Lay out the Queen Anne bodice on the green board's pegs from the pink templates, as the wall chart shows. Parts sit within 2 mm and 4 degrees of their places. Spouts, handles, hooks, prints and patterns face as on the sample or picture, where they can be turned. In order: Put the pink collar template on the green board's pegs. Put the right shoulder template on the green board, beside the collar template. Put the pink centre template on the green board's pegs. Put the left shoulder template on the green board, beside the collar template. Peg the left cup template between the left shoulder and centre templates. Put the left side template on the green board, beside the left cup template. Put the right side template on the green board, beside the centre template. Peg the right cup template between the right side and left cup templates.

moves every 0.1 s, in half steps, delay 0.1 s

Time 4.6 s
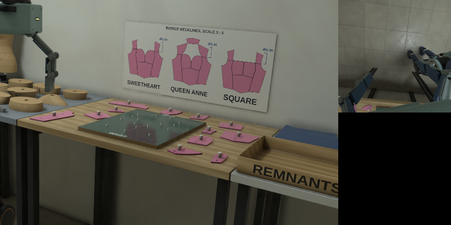C513 R416545473500600500401500513138e358419510

hold
B500499499
B502496497
B504492495
B506488492
B507484490
B509480487
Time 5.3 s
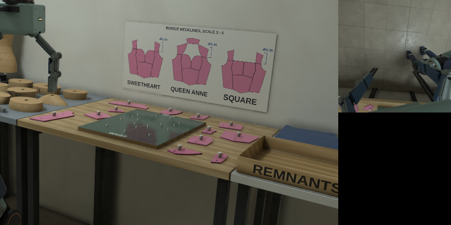C513 R419545473500600500401500515138e363419511

B510477485
B511475483
B513472481
B514468479
B515466478
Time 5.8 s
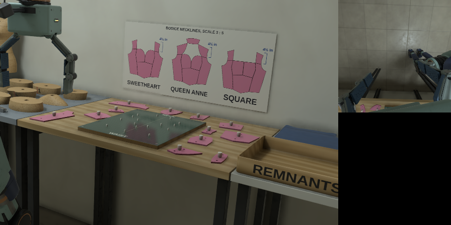C513 R429545471501600500402500521138e377419513

B515465476
B516464475
B516462475
B517461475
B517462474
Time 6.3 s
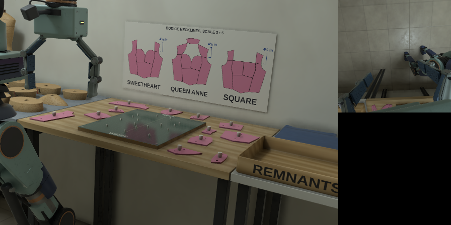C513 R443545468501600500404500529138e392419513

B517463474
B516463475
B516464476
B515465478
B514467478
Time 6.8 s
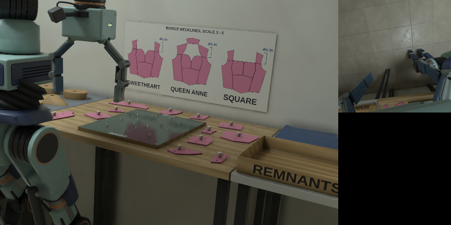C513 R459545462500600500408500539138e415419513

B513469479
B513472481
B512475484
B510478486
B508482488
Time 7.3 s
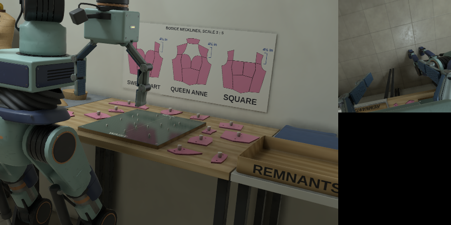C513 R470545457500600500411500546138e429419511

B506486490
B505489492
B503493495
hold
hold
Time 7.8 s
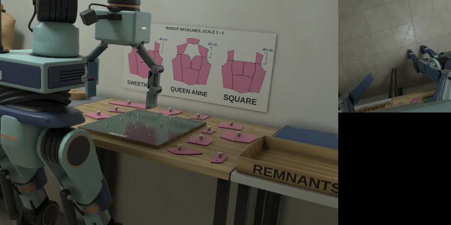C513 R475545455500600500413500549138e434419510

R504502506500498500460
R514508518500498500460
R534518541500494500460
R551526564500488500460
R565536587500486500460
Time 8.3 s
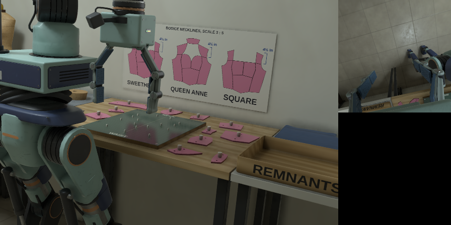C513 R479548461500600500411500545106e437419512

R573540597500484500460
R578542602500482500460
R579544602500482500460
R579542602501484498500
R578542602501484498500
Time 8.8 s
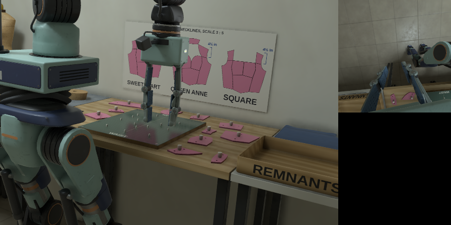C513 R500560488500600500405500531034e452422516

R578542602501482498500
R579542602501482498500
R579542600500484500500
R580542601500484500500
R579542602501482498500
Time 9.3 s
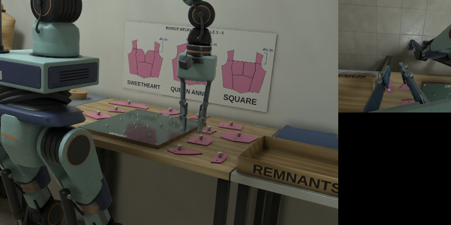C513 R522571517499600500401499515030e472431525

R578542602501482498500
R574542595501484498500e562550537
R566542585501486498500e553550532
R547538560501490498500
R529532536501494498500
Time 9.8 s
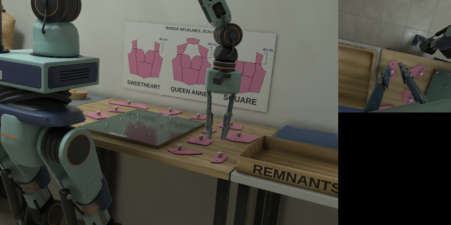C513 R540582541499600500400499501030e486443533

R513520515
R503510504
hold
hold
hold
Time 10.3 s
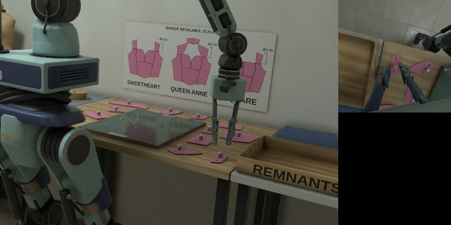C513 R543587546500600500400500499030e490447536

hold
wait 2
R503502504
R503506508
R501514512
R501522512
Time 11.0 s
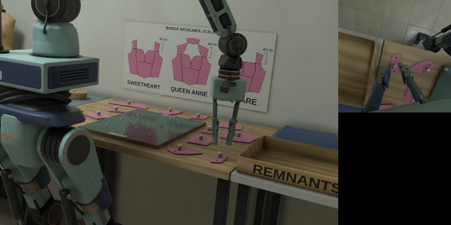C513 R544588547500600500400500499030e491448537

R500532509
R500536504
R501532503
R502524501
R500512500
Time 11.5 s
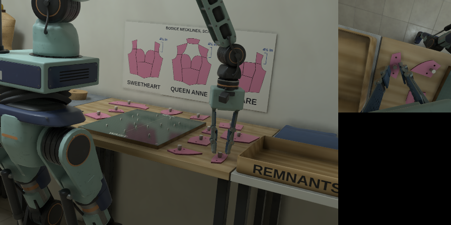C513 R544596549500600500400500499030e495454538

hold
hold
R500500500500500500470
hold
R500502500
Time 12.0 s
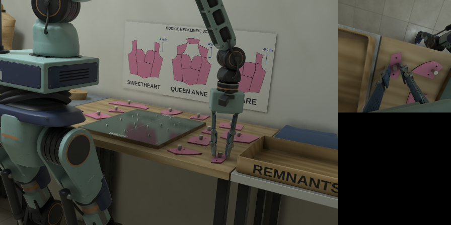C513 R544597549500600500400500499028e495454538

hold
hold
hold
hold
hold
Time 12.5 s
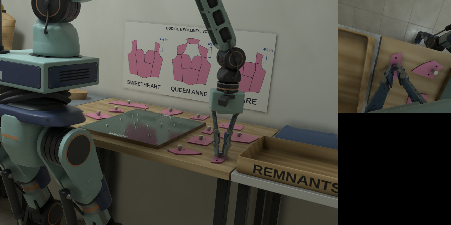C513 R544597549500600500400500499012e495455538

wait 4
R500490500
R500476500
R499456502
R495444511500504500500
R486456533500516500500
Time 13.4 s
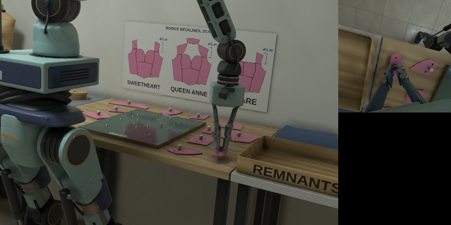C513 R544589549500600500400500500012e491448538

R475478561500528500500
R466492590500540500500
R456498610499550502500
R453500617499552502500
R453500617500554500500
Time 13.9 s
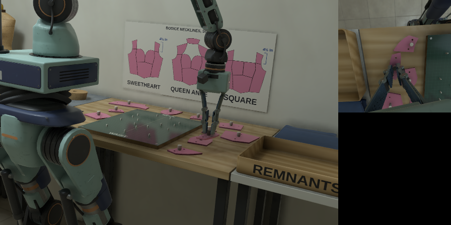C513 R535586571500600500406500534012e488443553

R450500618500554500500
R450500618500554500500
R453500617500554500500
R453500617500554500500
R453500617502554501500
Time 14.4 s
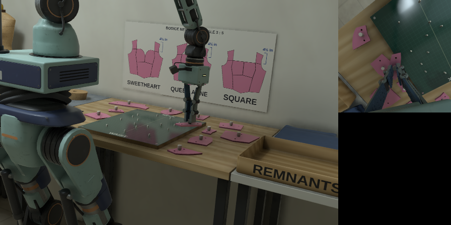C513 R521586604500600500435501576012e480441580

R453500617502554501500
R455500618501556498500
R453502617501556498500
R453502617501554498500
R456504610500550500500
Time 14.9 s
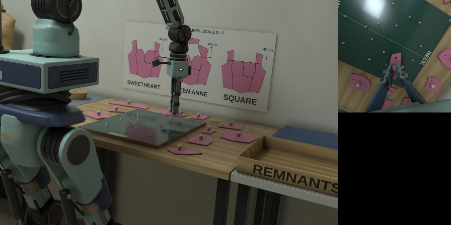C513 R507586637500600500482500598012e466444604

R467508586502538501500
R477512558503526499500
R489510528503514499500
R497506510
R500504500500502500500
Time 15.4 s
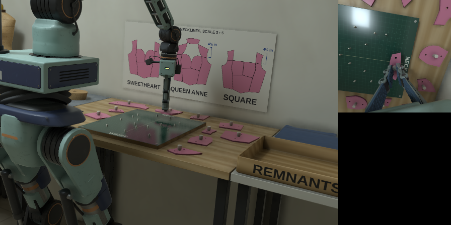C513 R500588654501600500508500600012e456451616

hold
hold
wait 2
R498500504
R497502505500498500500
R495504506
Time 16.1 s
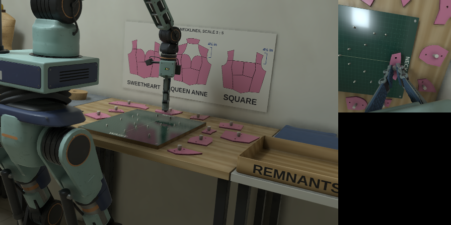C513 R500588655501600500509500600012e456452617

R496504505
R498508504
R499514502
R500516500
R501514498
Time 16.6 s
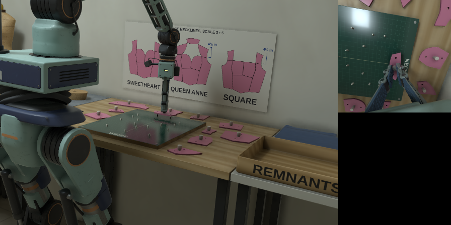C513 R499591656501600500508500600012e456453618

R500510500
R500508500
R500508500
hold
R500502500
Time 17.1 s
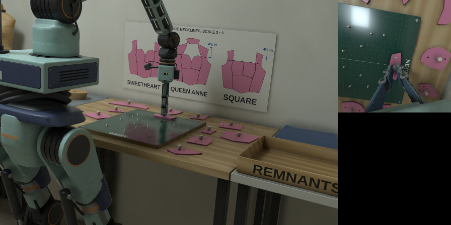C513 R499594655501600500508500600012e457455619

hold
hold
R500500500500498500518
hold
hold
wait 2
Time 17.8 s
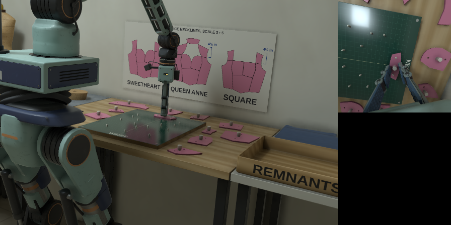C513 R499594655501600500507500600030e457455619

hold
R500494500
R500484500
R504474502
R509468504
R527474513
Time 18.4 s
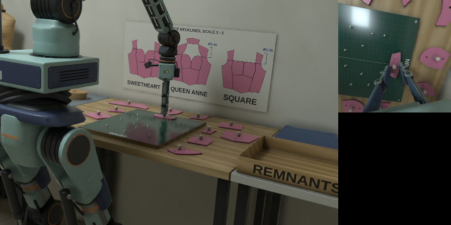C513 R500590656501600500507500600030e456452617

R555488529499496502500
R578500540499494502500
R595502548500494500500
R599502552501494498500
R599504552501492498500
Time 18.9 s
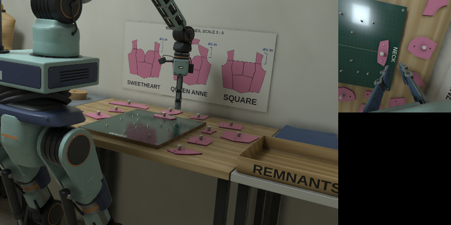C513 R518587666500600500503500600030e466467619

R586506543500494500500
R566508534501496498500
R542510524
R520506514503498499500
hold
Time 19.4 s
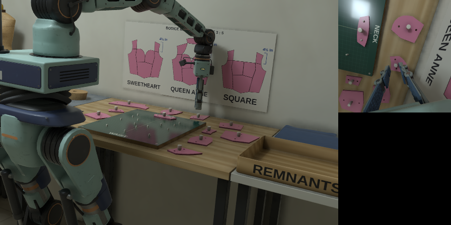C513 R535589675500600499498501600030e475490618

hold
R499500502
hold
hold
hold
hold
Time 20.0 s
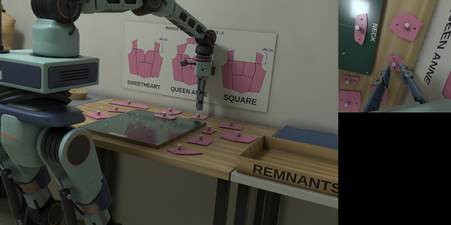C513 R536589675500600500498500600030e475490618

R500510500
R501520498
R499528497
R498530499
R498526499
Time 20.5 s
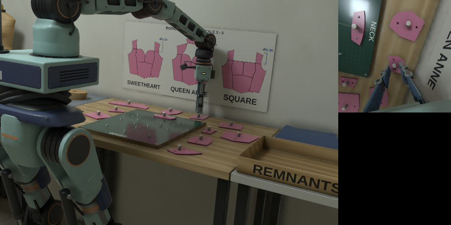C513 R536595675500600500498500600030e476494618

R500518500
hold
R500502500
R500500500500500500470
hold
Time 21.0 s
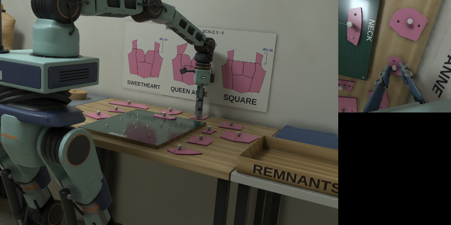C513 R536597674500600500498500600030e476495618

R500502500
hold
hold
hold
hold
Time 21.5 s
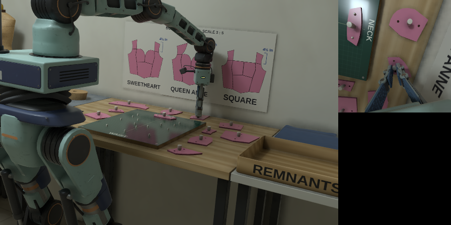C513 R536597675500600500498500600012e476496618

hold
R500490500
R500476500
R498454499501498498500
R495442491500494500500
R485452471500478500500
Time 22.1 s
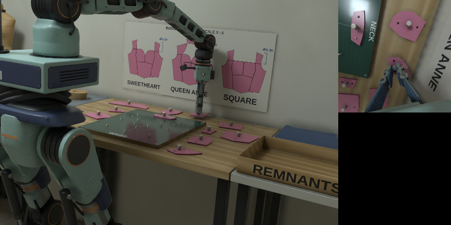C513 R535591674500600500497500600012e475486618

R472474447499460502500
R458490422499444502500
R447496406499432502500
R442500399497426501500
R441502396497422501500
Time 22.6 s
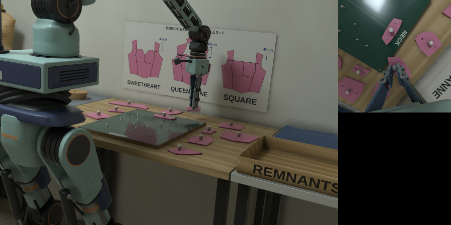C513 R528585658500600501458499591012e472463612

R443502397496424503500
R447504403498430504500
R458510426499446502500
R472512451497464501500
R485510475497480501500
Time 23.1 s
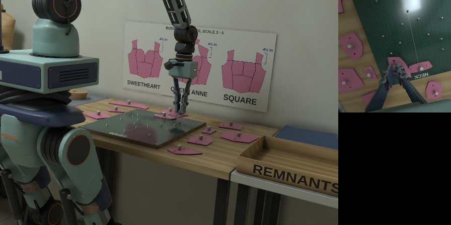C513 R514586633501600501411500546012e473446598

R495506491
R499504497
R501502498499500502500
R500500500
hold
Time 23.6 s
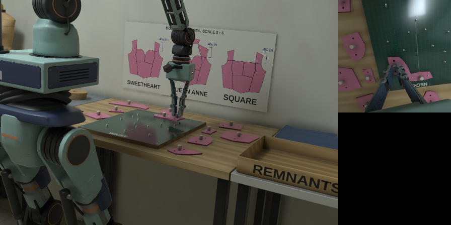C513 R512588629500600500407500538012e474445596

hold
hold
R503506499
R503512499501498498500
R503516499
R501516498
